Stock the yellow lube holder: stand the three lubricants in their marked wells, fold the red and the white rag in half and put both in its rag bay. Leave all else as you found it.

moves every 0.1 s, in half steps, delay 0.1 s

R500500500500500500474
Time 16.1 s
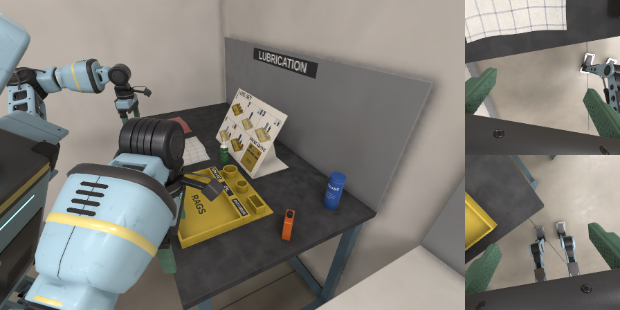C532 R471594323500600500504500400110e448567256 L393604475501600500505500400110e318553454

R505502488 L513500494
R513508471500502500500e495488468 L536500484e509500508
R522514448e488474445 L561500470e547504529
R531518428500502500500e481468430 L585500458e571512542
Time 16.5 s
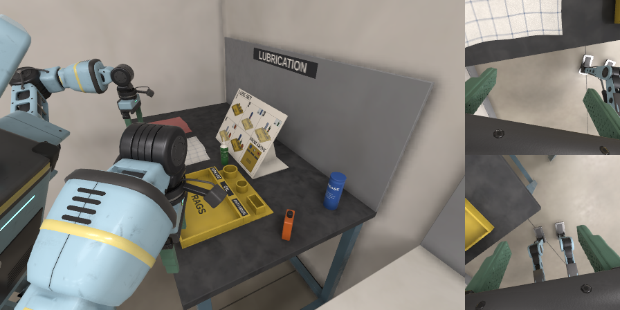C532 R473596317500600499504499400084e447565249 L400604472501600500505500400110e324553457

R536520418500504500500e476466424 L597502454e588520547
R538524411500504500500e476482427 L600502451e601534547
R535520417502504499500e480500438 L592500455500500500500e600548542
R531518425500504500500 L582502461
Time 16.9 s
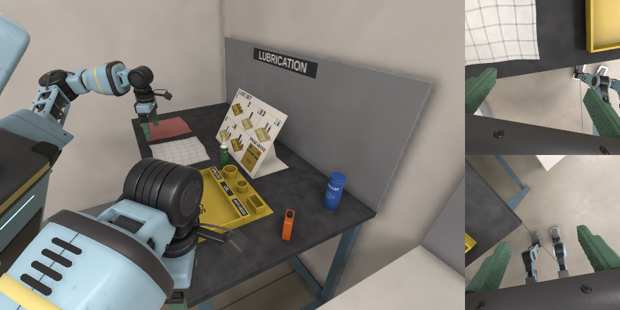C532 R481601299500600500501500400084e442561234 L421604461500600500505500400110e345560467

R528516433500504500500 L574502465
R518512456 L551502476500500500500
R511506475 L527502488
R504502486 L515500493
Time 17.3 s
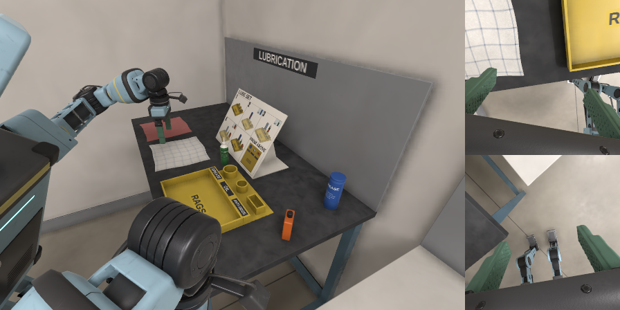C532 R485603288500600500499500400084e440563228 L432604456500600500505500400110e362577471

R503502487 L512500493e531538503
R505504488e497500497 L512502493e520518499
R507504486500502500500e497500500 L513502494e514502499
R505504488 L513500494
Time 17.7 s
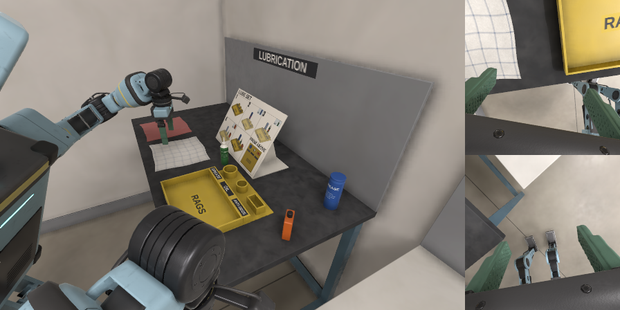C532 R486604286500600500499500400084e439563226 L435605455500600500505500400110e366582471

R505502488 L513498494
R505504488 L512500493
R505504488 L515500493
R505502488 L513500494e511490501
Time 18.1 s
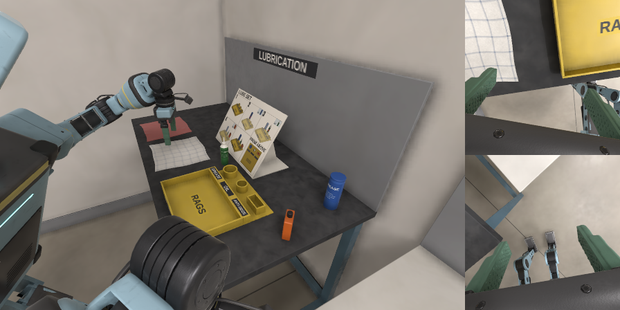C532 R487605283500600500498500400084e439564225 L438604453500600500505500400110e371584471

R505502488 L513500494e511490501
R504502486 L513500494e510498500
R506502485500502500500 L514500491e513498500
R516508463 L521500488e523498497
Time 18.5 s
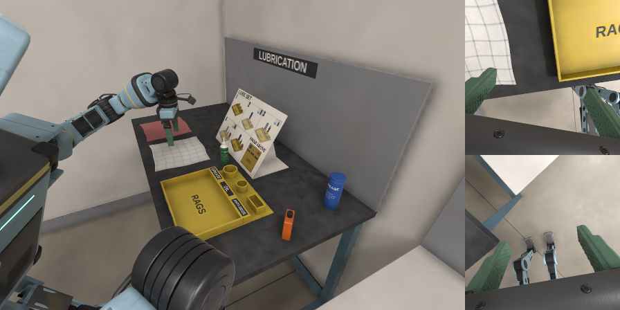C532 R488605280500600500498500400084e438565223 L441604451500600500505500400110e374583470

R529520432500504500500 L533500483e535498495
R537524413500504500500 L530500486
R539524409500504500500
R535522414499504498500 L502500499
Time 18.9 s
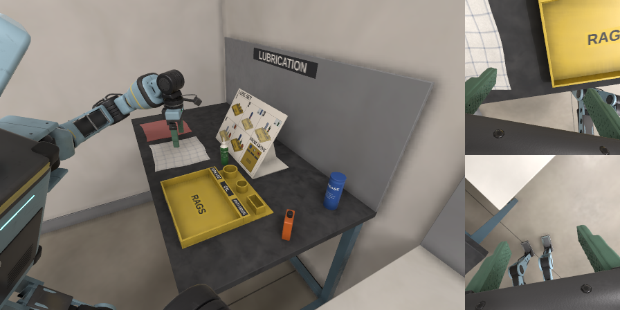C532 R495610262500600500495500400084e435569217 L446604449500600500505500400110e379583469

R534520418499504498500
R528518433500504500500
R522514451
R512506474
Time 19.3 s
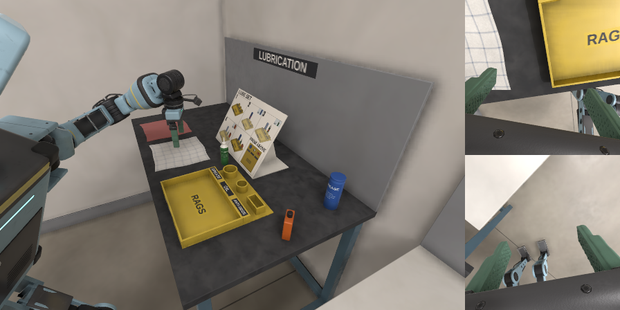C532 R501614248500600501492501400084e433571214 L446604449500600500505500400110e379583469

R504502492
hold
hold
hold
B503502503
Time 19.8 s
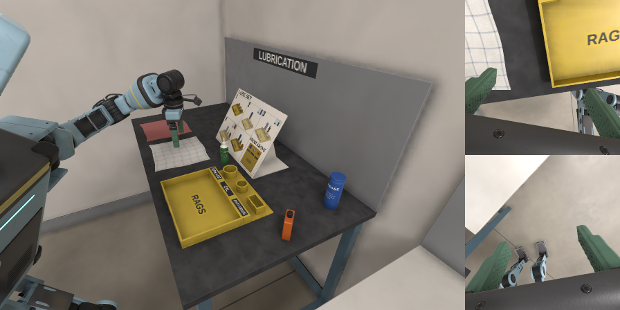C532 R502614247500600500492500400084e433571214 L446604449500600500505500400110e379583469

B510506510
B519511518
B528517527
B535523535
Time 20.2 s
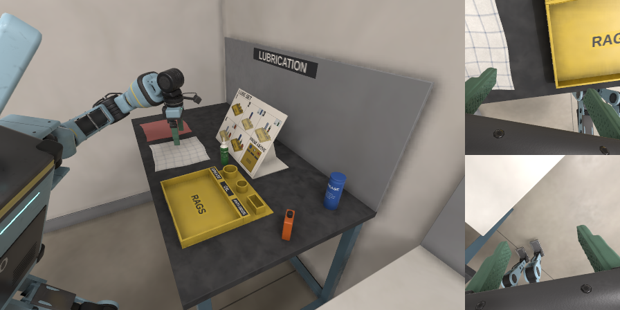C532 R510614256500600501496501400084e446571223 L446604456500600500509500400110e379583476

B541527541
B547530546
B551533550
B554535554
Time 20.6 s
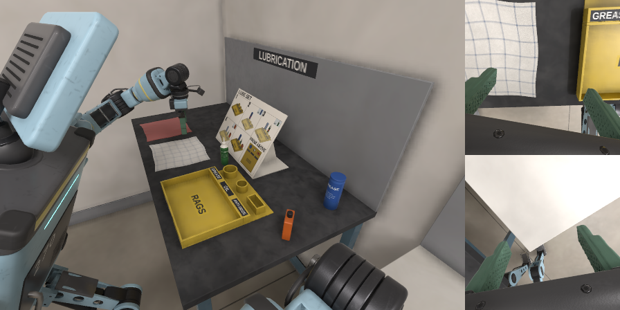C532 R536614292500600500509500400084e478571252 L446604482500600500522500402110e377583493

B555537556
B555537556
B554536554
B551533551
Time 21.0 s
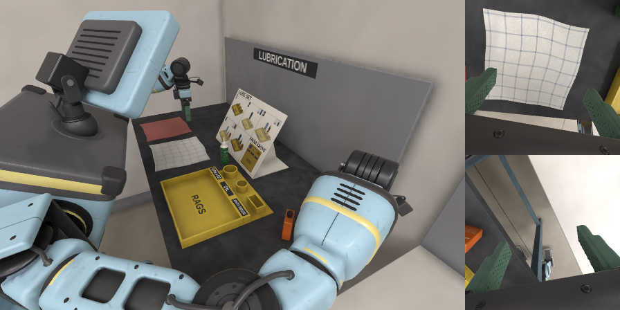C532 R562614343500600500526500404084e511571294 L441604515500600500538500408110e371583514

B548531548
R499498498 B542528543
B535523535
B528518528
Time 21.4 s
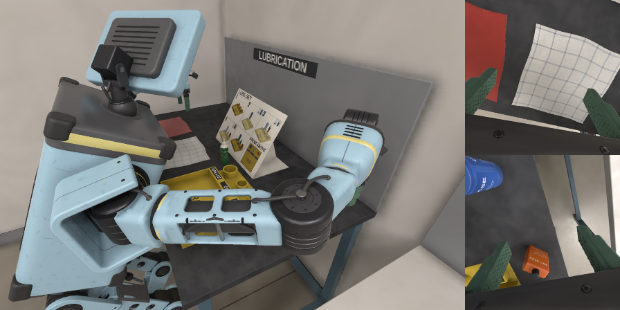C532 R576614388500600500539500408084e532571330 L433605541500600500551500414110e363583529

B520512520
B512507511
hold
hold
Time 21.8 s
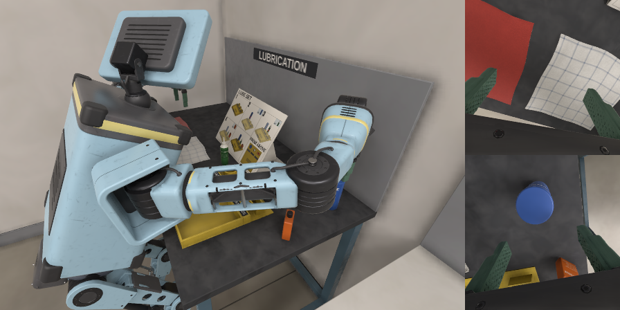C532 R580614405500600500544500410084e537571341 L429605551500600500555500417110e361583534

hold
hold
hold
hold
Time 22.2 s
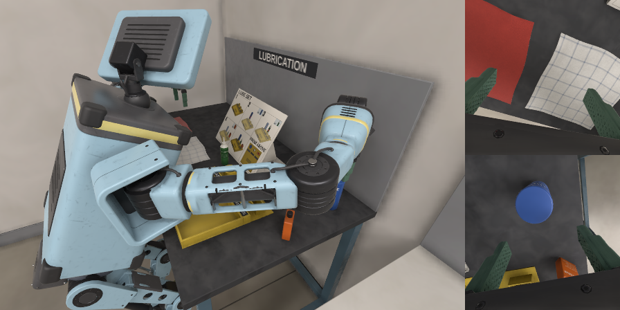C532 R579614404500600500544500410084e537571341 L429604550500600500555500416110e361583534

hold
hold
R515516509504500492500
R530534517509500485500
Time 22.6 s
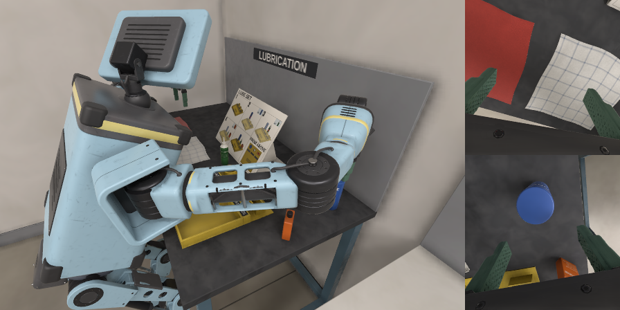C532 R581615405502600501544500410084e537572341 L429604550500600500555500416110e361583534

R534550519510500481500
R531560516511500478500
R523566512507500486500
R515566509
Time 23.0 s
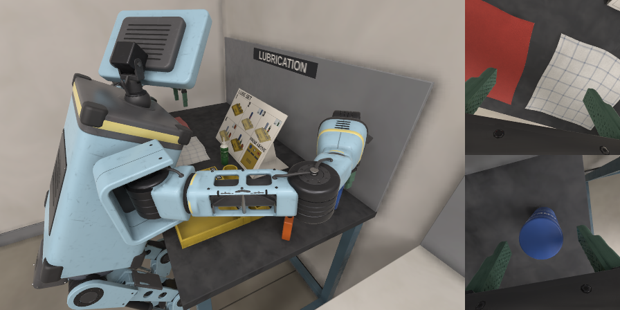C532 R587628408515599508544500410084e538578339 L429604550500600500555500416110e361583534

R509554505
R507538502
R503520500
hold
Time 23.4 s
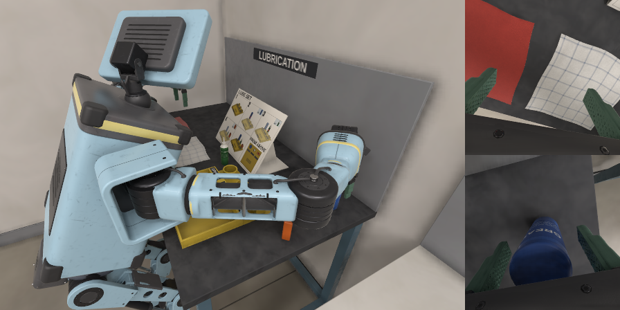C532 R589637409515599508544500410084e538582340 L429604550500600500555500416110e361583534

hold
hold
R500500500499500498460
R500500500499500498460
R500500500500500500460
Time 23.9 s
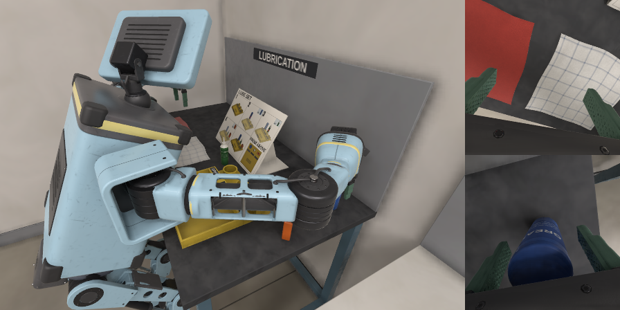C532 R589637409516598507544500410070e538582340 L429604550500600500555500416110e361583534

R500498500500500500460
R500500500500500500460
R500500500500500500490
R500500500500500500490
R500500500500500500490
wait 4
R500484500
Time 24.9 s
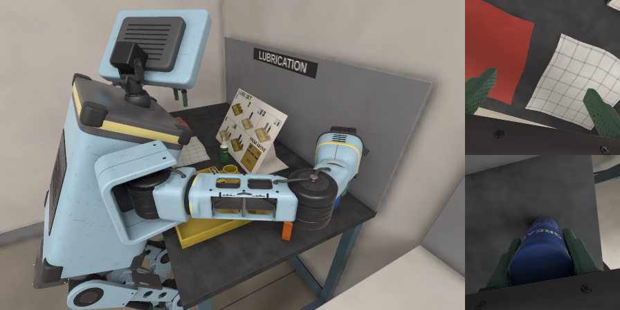C532 R589637409516598507544500410050e538582340 L429604550500600500555500416110e361583534

R500466500
R500448500
R499442498
R500450500501500502500
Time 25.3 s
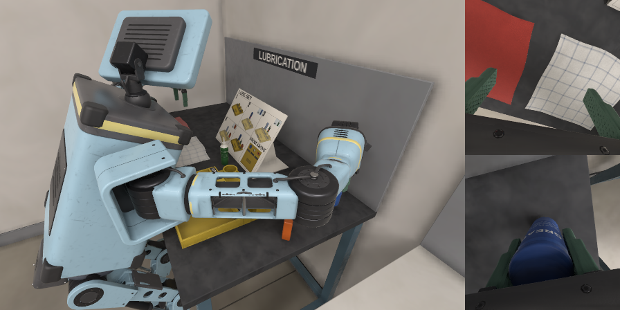C532 R589629409516598507544500410050e538578340 L429604550500600500555500416110e361583534

R500464500
R498482501
hold
hold
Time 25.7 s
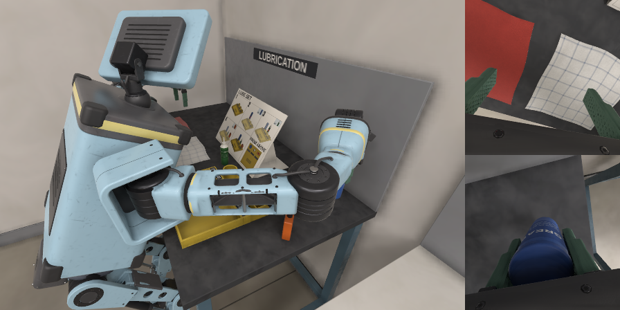C532 R589622409515599508544501410050e538576341 L429604550500600500555500416110e361583534

hold
B499501500
B497505500
B494510500
B491515500
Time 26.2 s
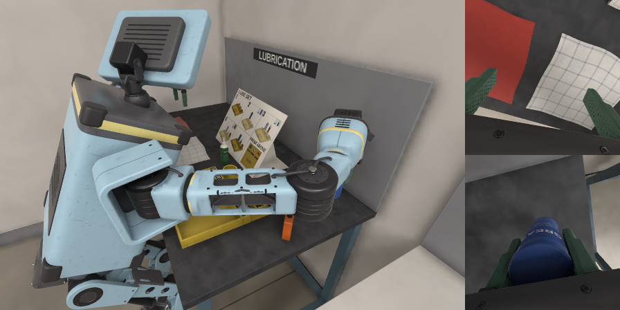C532 R587623410515599508544501410050e535576342 L427604551500600500555500416110e359583535

B488520499
B485524499
B482527500
B480531500
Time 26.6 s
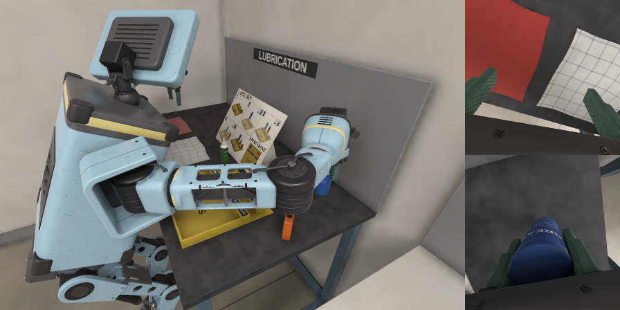C532 R576623415515599508544501410050e525576347 L416604556500600500555500416110e348583540

B479533499
B479535499
B478536499
B478536499
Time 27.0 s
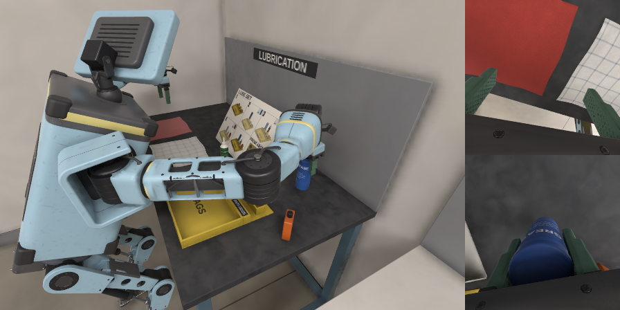C532 R559623422515599508544501410050e508576354 L400604564500600500555500416110e332583548

B478535500
B478534500
B480532499
B482530499
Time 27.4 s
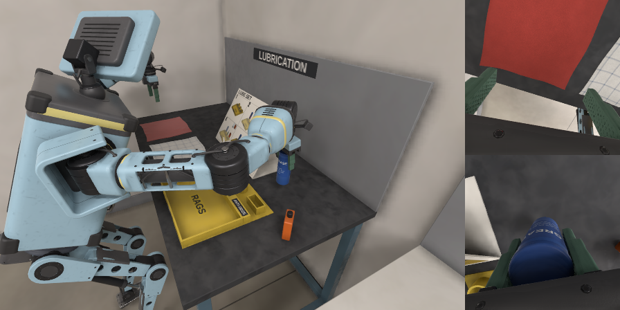C532 R543622429515599508544500410050e492576362 L384604571500600500554500416110e316583555

B484527500
B486523500
B488518499
B491514499
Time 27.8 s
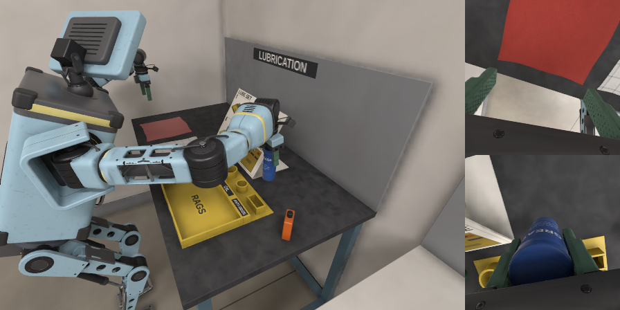C532 R532622435515599508543500410050e481576367 L373604577500600500554500416110e305583561

B495509500
hold
hold
hold
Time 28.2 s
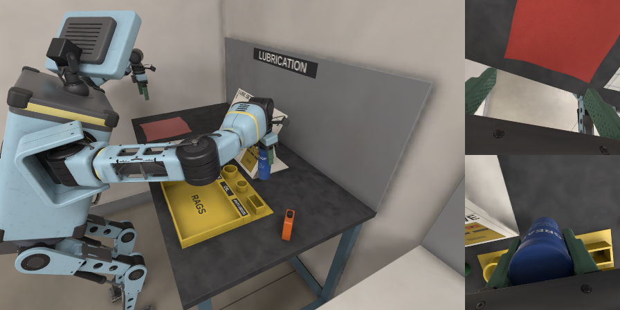C532 R530623436515599508543500410050e478576368 L371604578500600500554500416110e303583562

hold
hold
hold
hold
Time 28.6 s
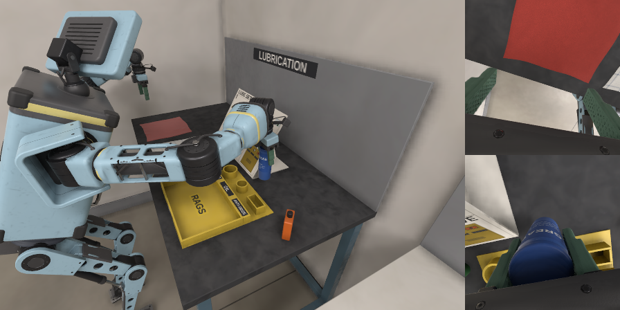C532 R530623436515599508543500410050e478576368 L371604578500600500554500416110e303583562

hold
R487484506
R470472517
R444472533
R423482545
